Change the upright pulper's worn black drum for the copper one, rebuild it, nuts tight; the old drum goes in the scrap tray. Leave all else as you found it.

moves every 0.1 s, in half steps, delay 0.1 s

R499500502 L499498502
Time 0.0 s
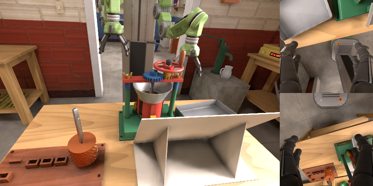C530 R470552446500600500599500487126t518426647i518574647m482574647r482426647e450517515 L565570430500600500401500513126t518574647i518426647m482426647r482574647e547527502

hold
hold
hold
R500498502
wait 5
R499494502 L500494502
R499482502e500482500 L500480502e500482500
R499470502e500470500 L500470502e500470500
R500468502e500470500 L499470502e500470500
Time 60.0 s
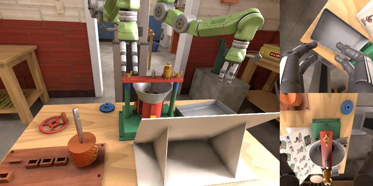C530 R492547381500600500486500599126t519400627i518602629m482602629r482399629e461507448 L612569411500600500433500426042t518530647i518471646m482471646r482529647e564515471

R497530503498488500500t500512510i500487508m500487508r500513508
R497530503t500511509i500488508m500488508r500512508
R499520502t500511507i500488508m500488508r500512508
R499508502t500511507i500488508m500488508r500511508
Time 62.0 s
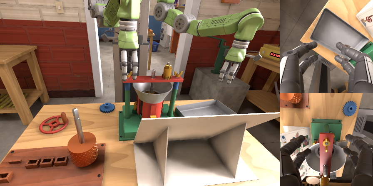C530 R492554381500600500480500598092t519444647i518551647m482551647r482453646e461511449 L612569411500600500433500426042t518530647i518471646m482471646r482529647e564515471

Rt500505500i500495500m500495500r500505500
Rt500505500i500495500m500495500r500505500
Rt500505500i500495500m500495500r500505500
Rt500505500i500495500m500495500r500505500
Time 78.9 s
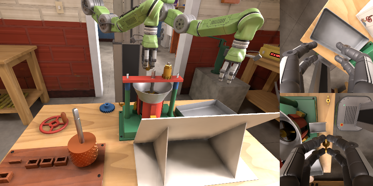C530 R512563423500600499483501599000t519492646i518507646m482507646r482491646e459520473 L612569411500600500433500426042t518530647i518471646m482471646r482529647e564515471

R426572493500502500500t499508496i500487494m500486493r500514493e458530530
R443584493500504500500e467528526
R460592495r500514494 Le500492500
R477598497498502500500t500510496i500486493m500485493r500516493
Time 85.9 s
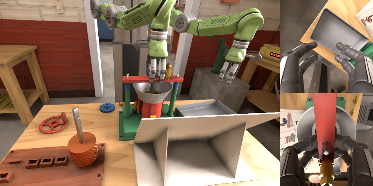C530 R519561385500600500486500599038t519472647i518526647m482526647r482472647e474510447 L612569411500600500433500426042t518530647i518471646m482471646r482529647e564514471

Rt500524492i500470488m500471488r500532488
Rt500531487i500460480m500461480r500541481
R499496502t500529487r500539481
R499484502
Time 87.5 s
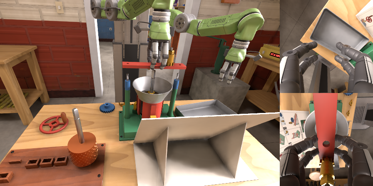C530 R519546385499600500486500599033t519476646i518525646m482525646r482475646e475502445 L612569411500600500433500426042t518530647i518471646m482471646r482530647e564514471

Lt500534502i500465502m500465502r500535502
Lt500532499i500464498m500464498r500536498
Lt500524496i500475496m500475496r500525496
hold
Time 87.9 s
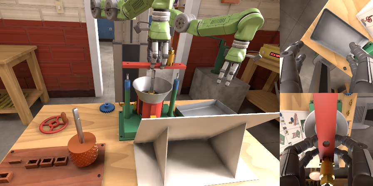C530 R519546385500600500486500599033t519476646i518525646m482525646r482475646e474502446 L612569411500600500433500426116t518566649i518434649m482434649r482566649e564514471

hold
hold
R476494502 Lt500496500i500502500m500502500r500498500
R453496501 Lt500485500i500508500m500508500r500492500
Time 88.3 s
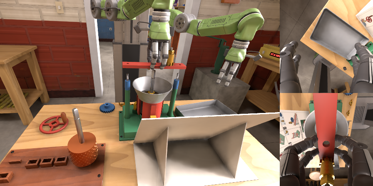C530 R519546385500600500486500599033t519476646i518525646m482525646r482475646e474502446 L612569411500600500433500426126t518574647i518427647m482427647r482574647e564514471

R426498501 Lt500488500i500512500m500512500r500489500
R408498501 Lt500491499i500511499m500511499r500490499
R397498500 Lt500495499i500511499m500511499r500490499
R391500501 Lt500496500i500511500m500512500r500489500
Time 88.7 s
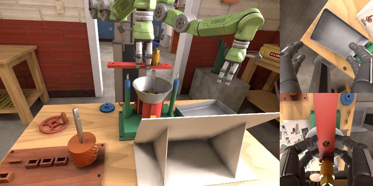C530 R503547385500600500486500599033t519476646i518525646m482525646r482475646e466504449 L612569411500600500433500426103t518559647i518440647m482440647r482561647e564514471

R389500501 Lt500496500i500512500m500513500r500488500
R391500501 Lt500494500i500513500m500513500r500488500
R391500499 Lt500493500i500512500m500512500r500489500
R389500499 Lt500492500i500512500m500512500r500488500
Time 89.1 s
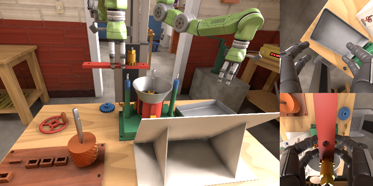C530 R480548384500600500486500599033t519476646i518525646m482525646r482475646e456506454 L612569411500600500433500426081t518553646i518455646m482455646r482547647e564514471

R389500499 Lt500492500i500512500m500512500r500488500
R389502501 Lt500491500i500512500m500512500r500488500
R392512505 Lt500491500i500511500m500511500r500488500
R396520510 Lt500489500i500505500m500505500r500495500
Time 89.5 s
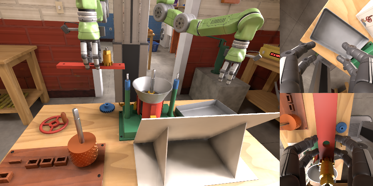C530 R456549384501600500486500599033t519476646i518525646m482525646r482475646e447506458 L612569411500600500433500426057t518542647i518469647m482469646r482533647e564514471

R402534519 Lt500488500i500505500m500504500r500495500
R409546525 Lt500488500r500496500
R424562534500498500500 Lt500495499i500511498m500511498r500488498
R435572540 Lt500499500i500501500m500501500r500498500
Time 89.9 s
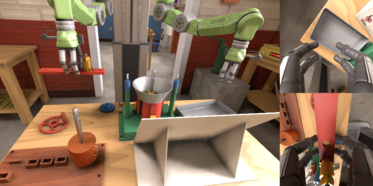C530 R435559388500600500486500599033t519476646i518525646m482525646r482475646e442511463 L612569411500600500433500426036t518528647i518475647m482475646r482526647e564514471

R451580544 Lt500496499i500504499m500504499r500495499
R462584548 Lt500498501i500496501m500496501r500504501
R468586549
R472588548
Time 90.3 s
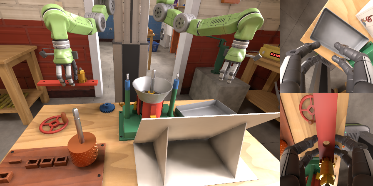C530 R425578397500600500485500599033t519476646i518525646m482525646r482475646e440519472 L612569411500600500433500426031t518525646i518478646m482478646r482523646e564514471

R476590545
R480594538 Lm500499500
R484596528
R489594521
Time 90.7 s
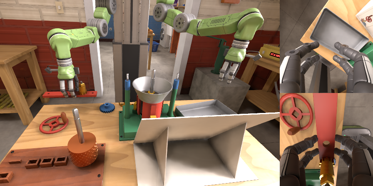C530 R420599406500600500485500599033t519476646i518525646m482525646r482475646e441527479 L612569411500600500433500426033t518526647i518476647m482475647r482525647e564514471

R495584514
R497570507
R499550502
R500534502
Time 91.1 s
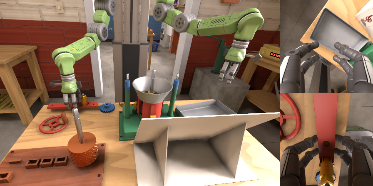C530 R419617408500600500485500599033t519476646i518525646m482525646r482475646e440532479 L612569411500600500433500426033t518526647i518476647m482475647r482525647e564514471

R500514502
hold
hold
hold
hold
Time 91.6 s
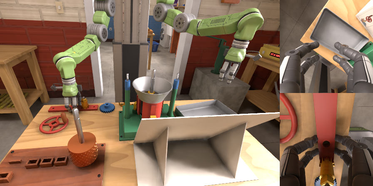C530 R419621408500600500485500599033t519476646i518525646m482525646r482475646e440534478 L612569411500600500433500426033t518526647i518476647m482475647r482525647e564514471

R500500502500500500500t500521493i500469487m500469487r500530488
Rt500507498i500489497m500489497r500511497
Rt500499500i500500501m500501500r500499500
Rt500499500i500501500m500501500r500499500
Rt500499500i500502500m500502500r500499500
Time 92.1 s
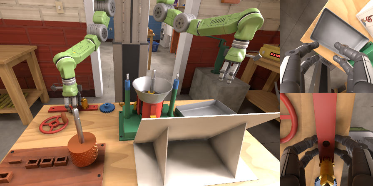C530 R419621407500600500485500599036t519474647i518525647m482525646r482474646e440534477 L612569411500600500433500426033t518526647i518476647m482475647r482525647e564514471

R499502504t500499500i500503500m500502500r500499500
Rt500496499i500507500m500506500r500495500
Rt500491499i500511500m500511500r500490500
Rt500492500i500512500m500511500r500489500
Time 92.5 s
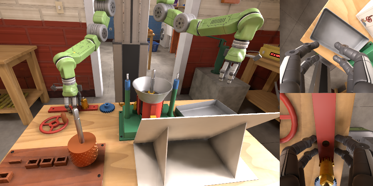C530 R419621408500600500485500599044t519470646i518529646m482529646r482470646e440534478 L612569411500600500433500426033t518526647i518476647m482475647r482525647e564514471

Rt500496500i500510500m500510500r500491500
R499500502i500507500r500494500
R499490502
R500478502i500502500m500501500
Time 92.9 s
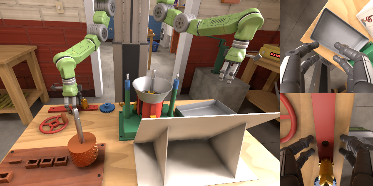C530 R419620408500600500485500599060t519464646i518540646m482540646r482461646e440534478 L612569411500600500433500426033t518526647i518476647m482475647r482525647e564514471

R500464500i500497500m500497500r500502500
R500460500i500495500m500496500r500504500
R498474500m500496500
hold
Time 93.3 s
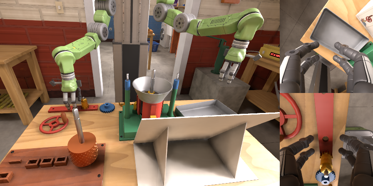C530 R419613408500600500485500599058t519464646i518538646m482538646r482462646e441532479 L612569411500600500433500426033t518526647i518476647m482475647r482525647e564514471

hold
hold
hold
hold
R500500502
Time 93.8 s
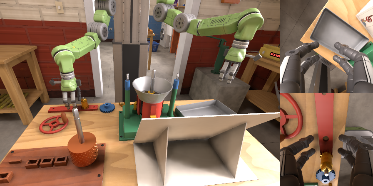C530 R419613408500600500485500599056t519464646i518536646m482536646r482463646e441532479 L612569411500600500433500426033t518526647i518476647m482475647r482525647e564514471

R502500501
hold
hold
hold
R501470498t500494500i500506500m500506500r500494500
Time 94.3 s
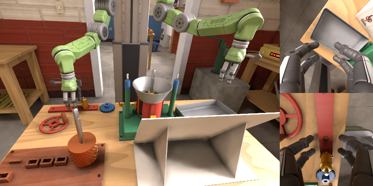C530 R419613408500600500485500599056t519464646i518536646m482536646r482463646e441532479 L612569411500600500433500426033t518526647i518476647m482475647r482525647e564514471

R506440490t500488500i500511500m500511500r500489500
R515418478t500484500i500516500m500516500r500484500
R525408467500500500500t500483500i500518500m500518500r500482500
R531404458t500483500i500518500m500518500r500482500
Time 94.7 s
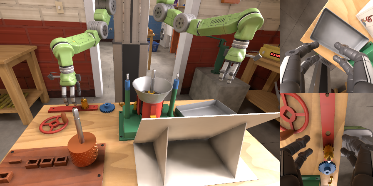C530 R421603405500600500485500599078t519453646i518546647m482546647r482453646e441529479 L612569411500600500433500426033t518526647i518476647m482475647r482525647e564514471

R534404453t500483500i500518500m500518500r500482500
R534406453t500486501i500518499m500518499r500482499
R535406455t500486497i500517495m500517495r500483495
R541406455t500483492i500517492m500517492r500483492
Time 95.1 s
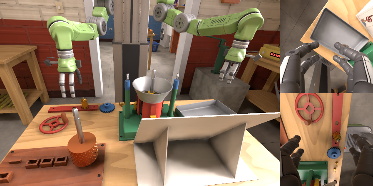C530 R428582395499600500485500599124t519430647i518570647m482570647r482430647e441523472 L612569411500600500433500426033t518526647i518476647m482475647r482525647e564514471

R550410459t500480488i500517489m500517489r500483489
R562420465t500480486i500519488m500519488r500481488
R575428470t500485488i500517489m500517489r500483489
R590440479
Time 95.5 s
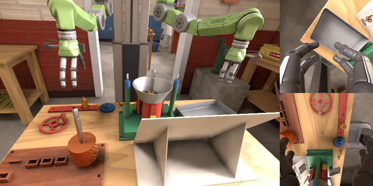C530 R439563386500600500485500599126t519407635i518591636m482591636r482409636e442515462 L612569411500600500433500426033t518526647i518476647m482475647r482525647e564514471

R598454487
R603468494
R607480501
R608488505
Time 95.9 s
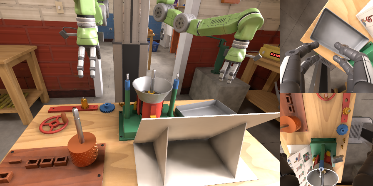C530 R460553382499600500485500599126t519399627i518602629m482602629r482398629e448510456 L612569411500600500433500426033t518526647i518476647m482475647r482525647e564514471

R609490507
R609490507e542490478
R608490505e544486479
R608490505
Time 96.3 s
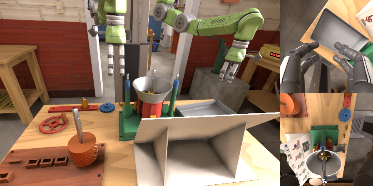C530 R484550383499600500485500599126t519399627i518602629m482602629r482398629e457508453 L612569411500600500433500426033t518526647i518476647m482475647r482525647e564514471

R604490506500502498500
R594490507
R579494506
R559504505
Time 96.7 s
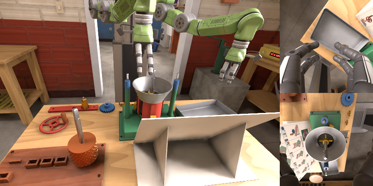C530 R507549384499600500486500599126t519399627i518602629m482602629r482398629e468505448 L612569411500600500433500426033t518526647i518476647m482475647r482525647e564514471

R540514505
R523528503
R513540501
R505548503
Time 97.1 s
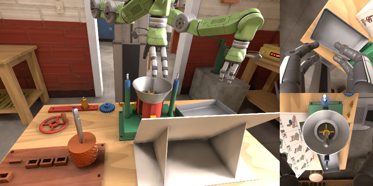C530 R518552385499600500486500599126t519399627i518602629m482602629r482398629e473507446 L612569411500600500433500426033t518526647i518476647m482475647r482525647e564514471

R499554502
R497556503
R497554503
R499548502
